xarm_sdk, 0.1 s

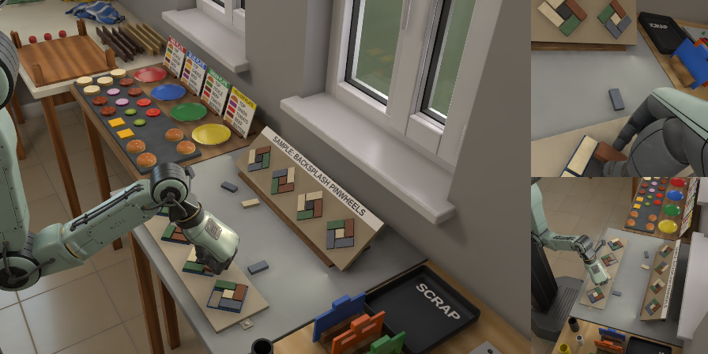R 419 -86 41, -8 29 -95, 67 -69 -27, 7, tips 20 38 149, 21 74 150, 8 53 82, -13 49 72. Base. Camera 51 -879 930, 44 67 -60, 84 -53 1
arm.set_servo_cartesian([419.0, -85.5, 41.4, -164.4, -7.8, 41.9])
arm.set_gripper_position(51)
arm.move_thumb(20.4, 37.6, 148.7)
arm.move_index(21.3, 74.0, 150.3)
arm.move_middle(8.2, 53.0, 82.1)
arm.move_ring(-13.1, 49.5, 72.3)
base.move(0.0, 0.0, 0.0)

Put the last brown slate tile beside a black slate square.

arm.set_servo_cartesian([419.5, -86.1, 36.5, -164.5, -7.9, 41.9])
arm.set_gripper_position(0)
arm.move_thumb(20.4, 41.8, 147.8)
arm.move_index(21.8, 69.7, 149.2)
arm.move_middle(8.2, 53.1, 82.1)
arm.move_ring(-13.2, 49.5, 72.2)
